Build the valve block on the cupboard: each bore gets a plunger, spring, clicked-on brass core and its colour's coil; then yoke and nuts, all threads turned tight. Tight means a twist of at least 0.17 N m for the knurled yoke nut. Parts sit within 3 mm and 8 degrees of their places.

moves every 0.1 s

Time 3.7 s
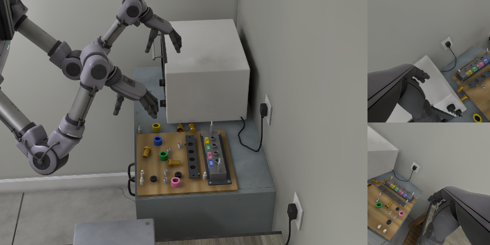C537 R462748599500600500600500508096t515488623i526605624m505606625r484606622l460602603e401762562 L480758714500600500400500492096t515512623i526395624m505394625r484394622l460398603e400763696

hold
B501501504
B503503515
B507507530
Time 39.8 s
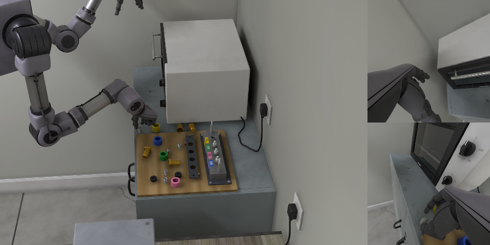C537 R456832695478597513570507571011t515528624i522565625m505544574r489540566l473538559e379794636 L440758803500600500418500443096t515512623i526395624m505394625r484394622l460398603e381763747

R501513501t500501500i500499500
R500511500t500504500i500496500
R500508500
R500504500t500504500i500496500
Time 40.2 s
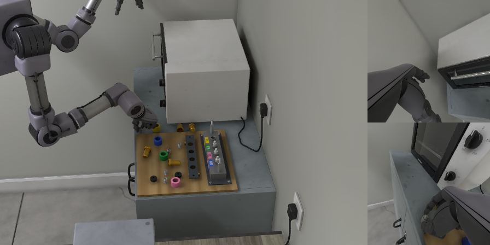C537 R456837695478597513570507571006t515531624i522561625m505544574r489540566l473538559e378794636 L440758803500600500418500443096t515512623i526395624m505394625r484394622l460398603e381763747

Rt500503500i500496500
Rt500503500i500496500
Rt500503500i500495500
Rt500501499i500498499
Rt500506498i499494497m500500498r500500499l500500499
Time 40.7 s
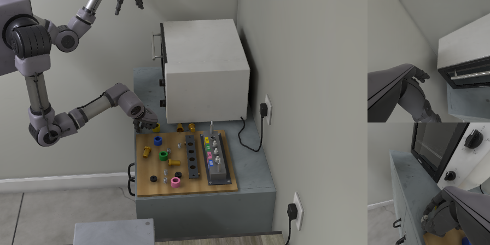C537 R456837695478597513570507571003t515533624i521558626m505544574r489540566l473538559e378794636 L440758803500600500418500443096t515512623i526395624m505394625r484394622l460398603e381763747

R500499500t501508498i500493497m500500497r500500497l500500497
R503493499t501508498m500500497
R508486497m500500497r500500497
R520482492i499492498m500500497r500500497l500500498
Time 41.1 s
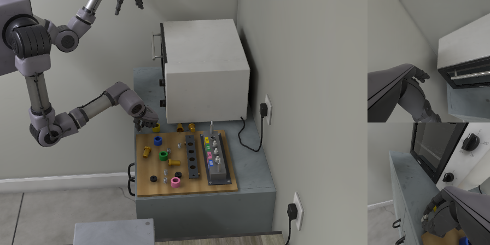C537 R457834695478597513570507571001t515534624i521558625m505544570r489540563l473538556e380794636 L440758803500600500418500443096t515512623i526395624m505394625r484394622l460398603e381763747

R532483488m500500497l500500498
R543484483m500500497r500500497l500500498
R549485481m500500497r500501497l500501498
R551486481
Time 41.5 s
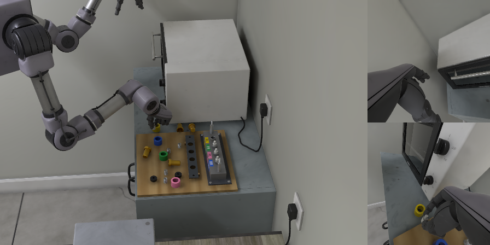C537 R473828689477597513570507571001t515534624i521558626m505544567r488541559l473538554e397792627 L440758803500600500418500443096t515512623i526395624m505394625r484394622l460398603e381763747

R552486480m500500497r500501498l500501498
R551486481
R551487480
R552486480m500501498r500501499l500501499
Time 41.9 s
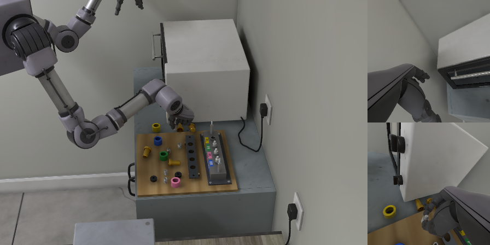C537 R494822681477597513570507571001t515534624i521558626m505544564r488542557l473539552e417785621 L440758803500600500418500443096t515512623i526395624m505394625r484394622l460398603e381763747

R550487481
R551488481
R551490481
R548494482
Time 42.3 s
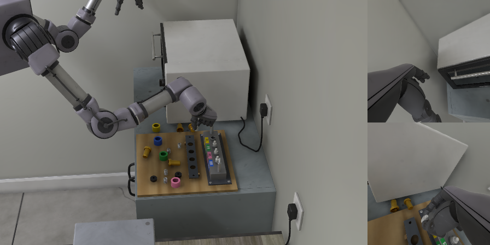C537 R515817673477596513570507571002t515534624i521558626m505545562r488543556l472540551e434775623 L440758803500600500418500443096t515512623i526395624m505394625r484394622l460398603e381763747

R541501484
R528509489
R516513494
R506511498
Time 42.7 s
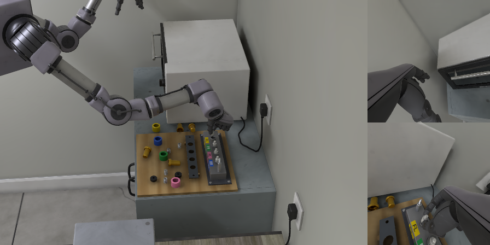C537 R528819668477596513570507571002t515534624i521558626m505545562r488543556l472540551e444767629 L440758803500600500418500443096t515512623i526395624m505394625r484394622l460398603e381763747

hold
hold
hold
R500501500501500500500
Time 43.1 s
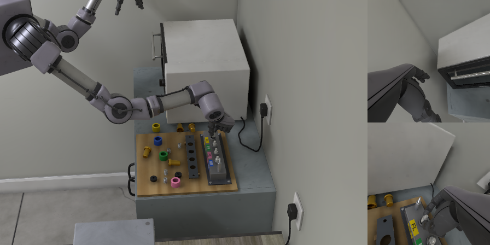C537 R528821668478597513570507571002t515534624i521558626m505545562r488543556l472540551e444767630 L440758803500600500418500443096t515512623i526395624m505394625r484394622l460398603e381763747

R500502500502500499500
R501502500502500499500t503507498l500501499
R500504501501500499500
R500505501
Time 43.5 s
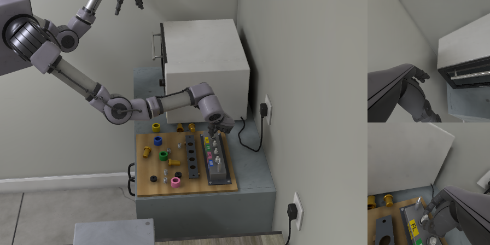C537 R529822668479597515570505571002t516534624i521558626m505545562r488543556l472540551e444767629 L440758803500600500418500443096t515512623i526395624m505394625r484394622l460398603e381763747

R499506500
R500505500
R500505500
R500505500
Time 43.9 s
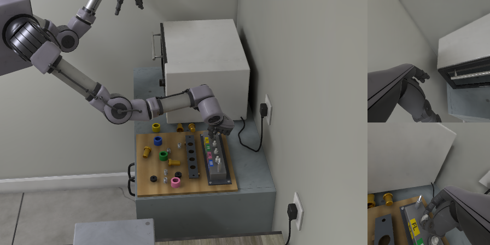C537 R529824668479597515570504571002t516534624i521558626m505545562r488543556l472541550e444767630 L440758803500600500418500443096t515512623i526395624m505394625r484394622l460398603e381763747

hold
hold
hold
hold
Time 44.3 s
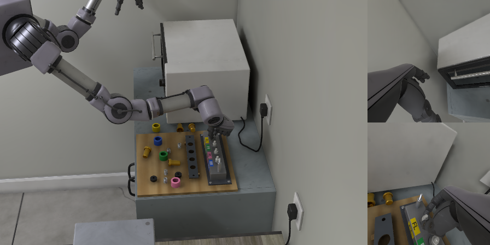C537 R528825668479597515570504571002t516534624i521558626m505545562r488543556l472541550e444767630 L440758803500600500418500443096t515512623i526395624m505394625r484394622l460398603e381763747

R500501500t500506499i499494498
R500502500t500502499i500498499
Rt500499500i500501500
R500501500
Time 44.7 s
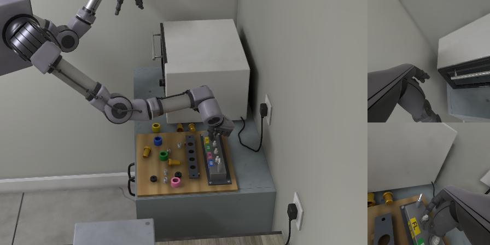C537 R528825668479597515570504571003t515533624i521558626m505545562r488543556l472541550e444767630 L440758803500600500418500443096t515512623i526395624m505394625r484394622l460398603e381763747

Rt501499500i500501500
Ri500501500
Rt500497500i500503500
hold
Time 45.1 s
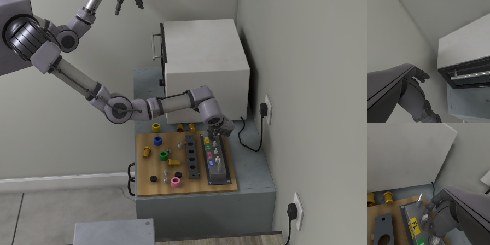C537 R528825668479597515570504571006t516532624i522560626m505545562r488543556l472541550e444767630 L440758803500600500418500443096t515512623i526395624m505394625r484394622l460398603e381763747

R500499500t500498500
R500492500t500497500i500504500m500499504r500499503l500499503
R498485500t499499500i500502500m500498507r500498506l500499504
R487486500499497498500m500499509r500498507l500499504
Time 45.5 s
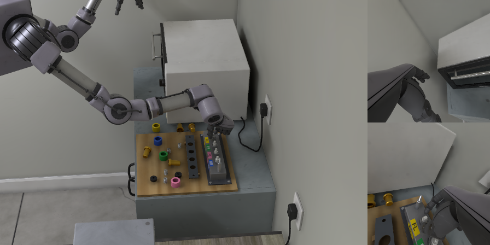C537 R528822668479597515570504571010t516528624i522564626m505544566r488541559l472540553e443767629 L440758803500600500418500443096t515512623i526395624m505394625r484394622l460398603e381763747

R474493500498494496500r500499506l500499505
R463502500496490494500m500501505
R459506501495487492500r500500502l500499504
R458509501496485491500m500500502l500499502
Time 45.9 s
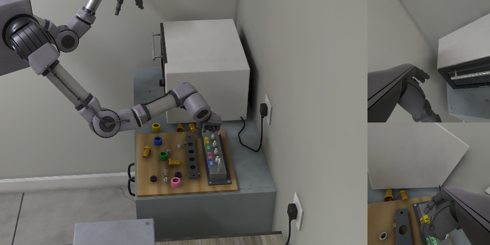C537 R516822668486599507561503579010t515529624i522564626m505544573r489540565l473539558e432776619 L440758803500600500418500443096t515512623i526395624m505394625r484394622l460398603e381763747

R460511501496486491500r500500501
R463511500497487492500l500499501
R467511501498489493500
R475511500498493495500
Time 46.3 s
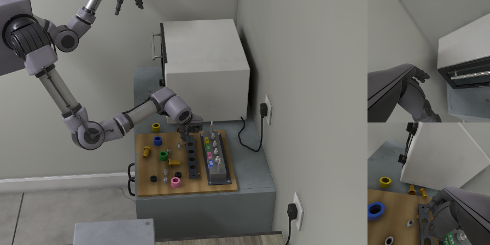C537 R501826668498600501546500589010t515529624i522564626m505543574r489540566l473537560e420781611 L440758803500600500418500443096t515512623i526395624m505394625r484394622l460398603e381763747

R481511500499496497500
R490507500
hold
hold
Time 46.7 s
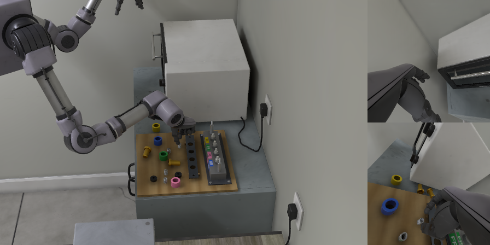C537 R496829668500600500543500590010t515529624i522564626m505543574r489540566l473537560e415783609 L440758803500600500418500443096t515512623i526395624m505394625r484394622l460398603e381763747

hold
R500504500
R500509500500499501500
R500512501
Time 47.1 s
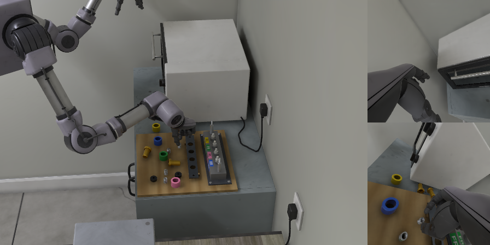C537 R496831668500600500543500590010t515529624i522564626m505543574r489540566l473537560e415783610 L440758803500600500418500443096t515512623i526395624m505394625r484394622l460398603e381763747

R500512501t500501500i500498500
R500510500t500504500i499494500
R500508499t500504500
R500504500t500504500i499494499
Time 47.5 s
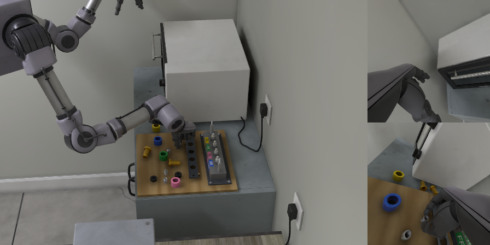C537 R496835668499600500542500591005t515531624i522559626m505543574r489540566l473537560e415784612 L440758803500600500418500443096t515512623i526395624m505394625r484394622l460398603e381763747

Rt500504500i499494499
Rt500504500
Rt501503499i500497499l500500499
Ri500497498m500500497r500500498l500500498
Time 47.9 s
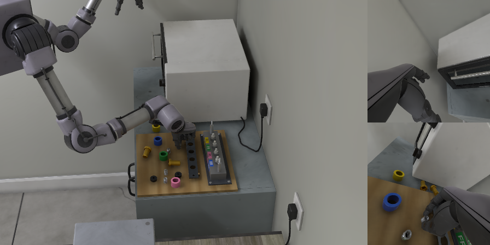C537 R496835668499600500542500591002t514533625i521557626m505543574r489540566l473537560e414784612 L440758803500600500418500443096t515512623i526395624m505394625r484394622l460398603e381763747

Rt501506498i499494498r500500497l500500497
R501499500m500500497
R503492500m500500497r500500497l500501498
R507484500
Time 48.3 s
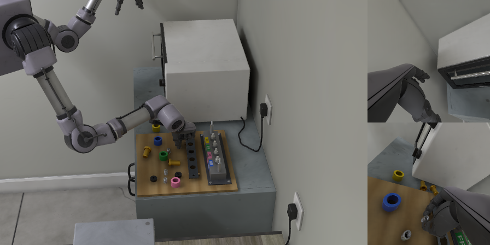C537 R496834668499600500542500591001t514533624i521556626m505544570r489540563l473537557e415784612 L440758803500600500418500443096t515512623i526395624m505394625r484394622l460398603e381763747

R519477500
R532474501
R544472501
R548472502
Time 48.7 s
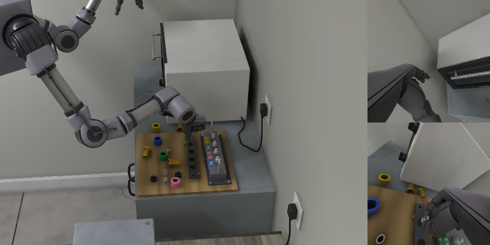C537 R505825668499600500542500591001t514533624i521556626m505544569r489540561l473538556e425779615 L440758803500600500418500443096t515512623i526395624m505394625r484394622l460398603e381763747

R547476501
R544481501500501499500
R533492501
R522500501
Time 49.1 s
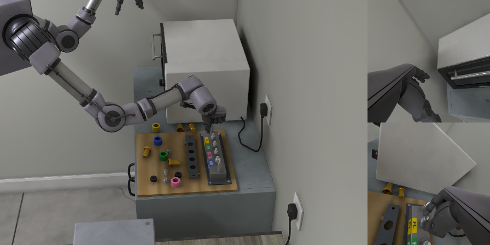C537 R525816669500600501543500590001t514533624i521556626m505544569r489540561l473538556e439771625 L440758803500600500418500443096t515512623i526395624m505394625r484394622l460398603e381763747

R510504501
hold
R500501500
hold
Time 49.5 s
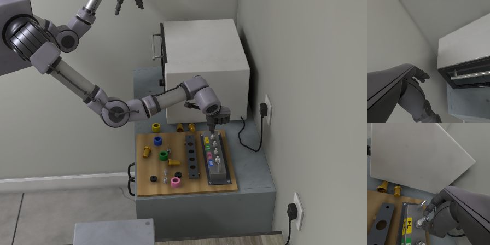C537 R528817669500600500543500590001t514533624i521556626m505544569r489540561l473538556e441769628 L440758803500600500418500443096t515512623i526395624m505394625r484394622l460398603e381763747

hold
hold
R501502499500500501500
R501503499
R501504500
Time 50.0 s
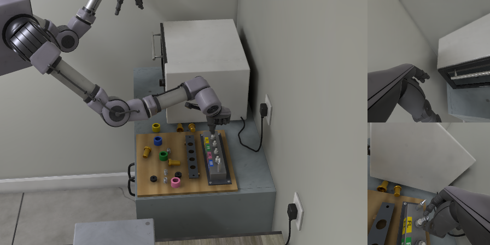C537 R528818669499600500543500590001t514533624i521556626m505544569r489540561l473538556e442769628 L440758803500600500418500443096t515512623i526395624m505394625r484394622l460398603e381763747

R500505500
R500505500t502505499m500500499r500501499l500500499
R500505500
R500505500
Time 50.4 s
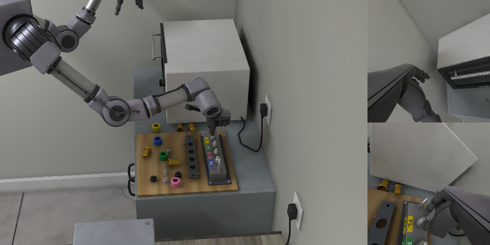C537 R528820669499600500543500590002t515533624i521556626m505544568r488541560l473538555e442769629 L440758803500600500418500443096t515512623i526395624m505394625r484394622l460398603e381763747

hold
R500501500
hold
hold
R500501500t501503499i500497499
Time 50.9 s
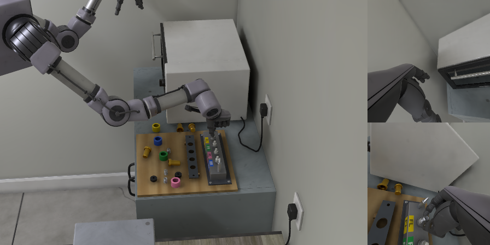C537 R528821669499600500543500590002t515533624i521556626m505544568r488541560l473538555e442769629 L440758803500600500418500443096t515512623i526395624m505394625r484394622l460398603e381763747

R500502500t499500500i500499500
Rt500499500i500501500
Rt500499500i500501500
Ri500501500
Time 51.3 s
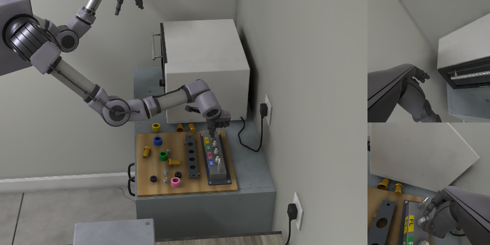C537 R528821669499600500543500590004t514531624i521557626m505544568r488541560l473538555e442769629 L440758803500600500418500443096t515512623i526395624m505394625r484394622l460398603e381763747

Rt500499500i500502500
Rt500497500i500503500
hold
R500499500t501500500i500502500m500500503r500499503l500500502
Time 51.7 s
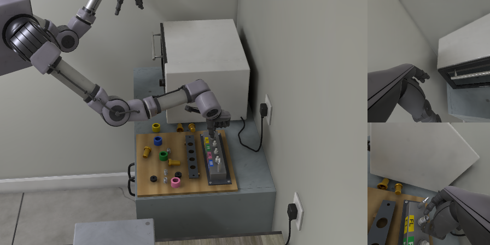C537 R528821669499600500543500590008t514529624i522560626m505544568r488541560l473538555e442769629 L440758803500600500418500443096t515512623i526395624m505394625r484394622l460398603e381763747

R498493500t500498500i500504500m500500505r500499504l500499503
R494488499500498500500t500499500m500500505r500499504l500499504
R484491496500495500500t500499500r500500503
R474499494500491500500m500500502r500500502
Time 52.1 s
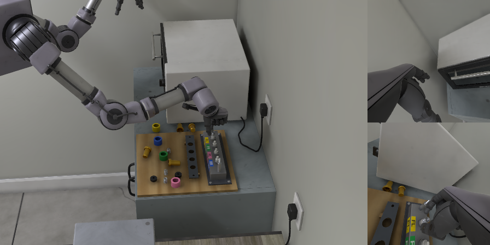C537 R524818668500600500539500592010t515528624i522564626m505543573r489540565l473537559e440770626 L440758803500600500418500443096t515512623i526395624m505394625r484394622l460398603e381763747

R468504494500487500500
R468506494500484500500
R468507494500482500500
R468508494500482501500
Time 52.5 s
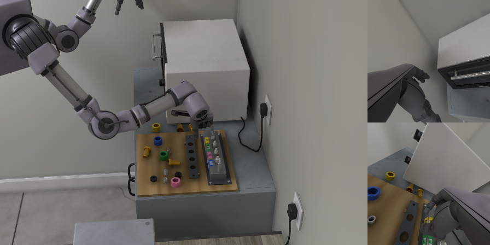C537 R511821665500600500517500599010t515528624i522564626m505543574r489540566l473537559e433774617 L440758803500600500418500443096t515512623i526395624m505394625r484394622l460398603e381763747

R468508494500482501500
R468508494500482500500
R468508494501482500500
R468509494501482501500
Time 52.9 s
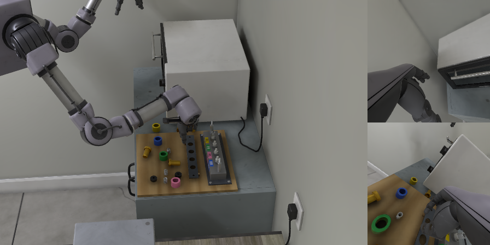C537 R497824663501600500492500600010t515528624i522564626m505543574r489540566l473537559e428775610 L440758803500600500418500443096t515512623i526395624m505394625r484394622l460398603e381763747

R470509494500484501500
R474509495500487501500
R477510495500491500500
R483509497500495500500
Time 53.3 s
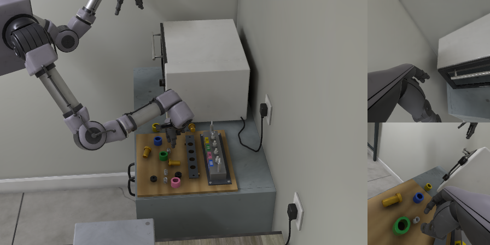C537 R488827661500600500476500597010t515528624i522564626m505543574r489540566l473537559e424777605 L440758803500600500418500443096t515512623i526395624m505394625r484394622l460398603e381763747

R490506498
hold
hold
hold
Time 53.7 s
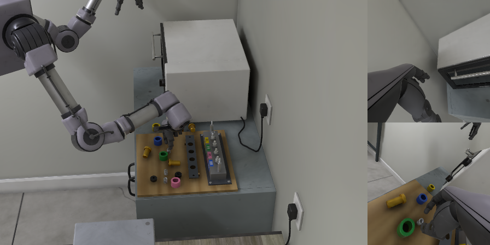C537 R486829661500600500474500597010t515528624i522564626m505543574r489540566l473537559e422777604 L440758803500600500418500443096t515512623i526395624m505394625r484394622l460398603e381763747

R500505499
R501509499
R500512500
R500512500t500502500i500497500
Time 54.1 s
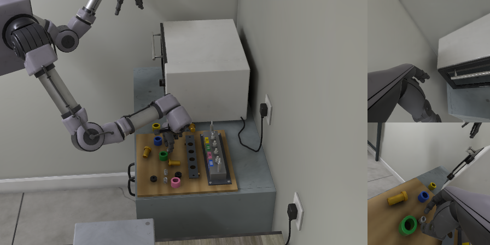C537 R486832660500600500475500597010t515528624i522564626m505543574r489540566l473537559e422778605 L440758803500600500418500443096t515512623i526395624m505394625r484394622l460398603e381763747

R500511500t500505500i499494500
R500508500t500505500
Rt500505500i499494500
Rt500504500i499494500
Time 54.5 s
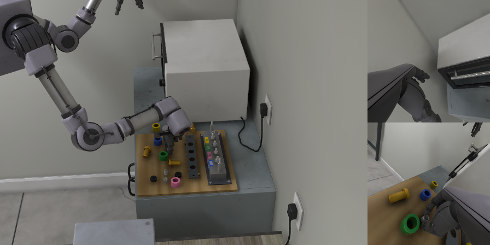C537 R486835661500600500475500597002t515533625i521558626m505543574r489540566l473537559e421779607 L440758803500600500418500443096t515512623i526395624m505394625r484394622l460398603e381763747

Rt501501500i500497499
Rt501504499i500495498m500500498r500500499l500501499
Rm500500497r500500497l500500498
Rt501507498i500494498m500500497l500500497
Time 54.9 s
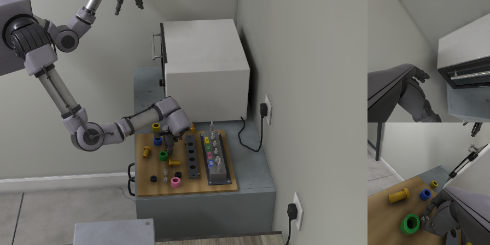C537 R486835660500600500475500597002t515533625i521557626m505543572r489540564l473538558e421779607 L440758803500600500418500443096t515512623i526395624m505394625r484394622l460398603e381763747

R501499500m500500497r500500497
R502493500
R506487500500502501500m500500497r500501498l500501499
R515483499500505501500
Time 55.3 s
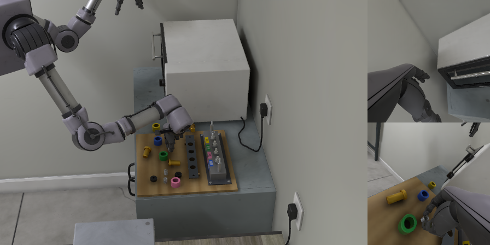C537 R487832660500600500476500597001t514534624i521557626m505544569r489541561l473538556e422778606 L440758803500600500418500443096t515512623i526395624m505394625r484394622l460398603e381763747

R524483498500509500500
R530485498500513500500
R531487498500516500500
R532487499500518499500
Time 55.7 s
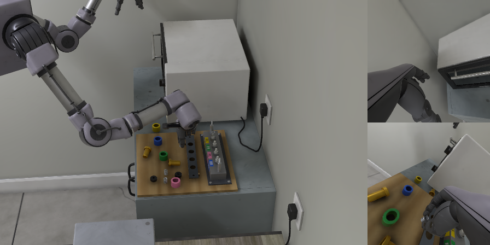C537 R499826660499600500495500600001t514534624i521557626m505543568r488541561l473538555e428775607 L440758803500600500418500443096t515512623i526395624m505394625r484394622l460398603e381763747

R532488498500518499500
R533489498500518500500
R534489498500518500500
R534489498500518499500
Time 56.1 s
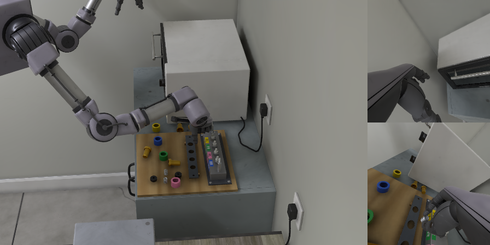C537 R513821659499600500521500598001t514534624i521557626m505543568r488541561l473538555e433772611 L440758803500600500418500443096t515512623i526395624m505394625r484394622l460398603e381763747

R532490498500518499500
R530491498500515499500
R528492498500513499500
R524495498499508500500
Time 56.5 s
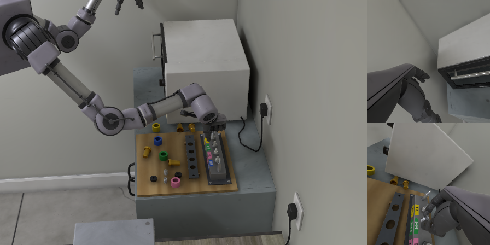C537 R525817658500600501541500591001t514534624i521557626m505543568r488541561l473538555e438769616 L440758803500600500418500443096t515512623i526395624m505394625r484394622l460398603e381763747

R519499499499505500500
R511500500
hold
hold
hold
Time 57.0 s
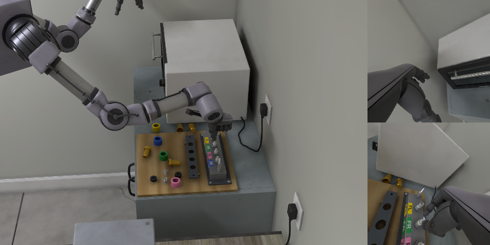C537 R529817658500600500543500590001t514534624i521557626m505543568r488541561l473538555e442767620 L440758803500600500418500443096t515512623i526395624m505394625r484394622l460398603e381763747

hold
R500501500
R501502499500500499500
R501504499
R500505499
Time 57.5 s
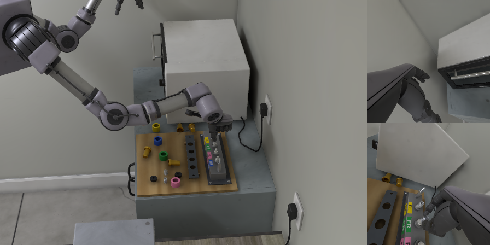C537 R529818657501600500543500590001t514534624i521557626m505543568r488541561l473538555e442767620 L440758803500600500418500443096t515512623i526395624m505394625r484394622l460398603e381763747

R500505500
R500505500
R500505500
R500505500
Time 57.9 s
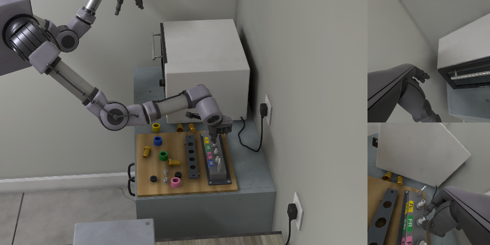C537 R529820657501600500543500590001t514534624i521557626m505543568r488541561l473538555e442767621 L440758803500600500418500443096t515512623i526395624m505394625r484394622l460398603e381763747

hold
R500501500
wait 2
R500501500t501503499i500497499
R500502500t500501500i500499500
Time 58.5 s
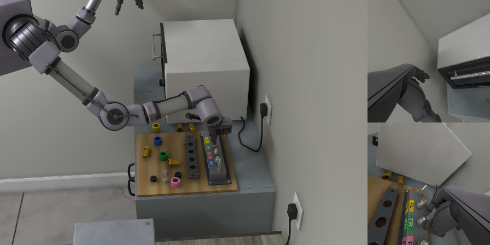C537 R529821657501600500543500590001t514534624i521557626m505543568r488541561l473538555e442768621 L440758803500600500418500443096t515512623i526395624m505394625r484394622l460398603e381763747

Rt500499500i500501500
Ri500501500
Rt500499500i500501500
Rt500499500i500502500
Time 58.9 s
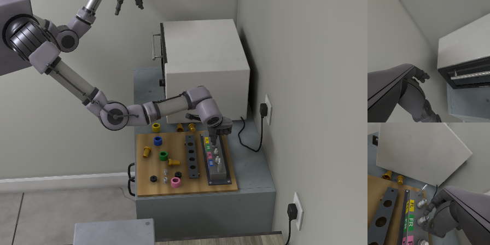C537 R529821657501600500543500590004t514532624i521558626m505543568r488541561l473538555e442768621 L440758803500600500418500443096t515512623i526395624m505394625r484394622l460398603e381763747

Rt500496500i500503500
Rt500497500i500503500
Rt500499500i500503500m500500503r500499502l500500502
R500499500t501501500m500500505r500499504l500499503
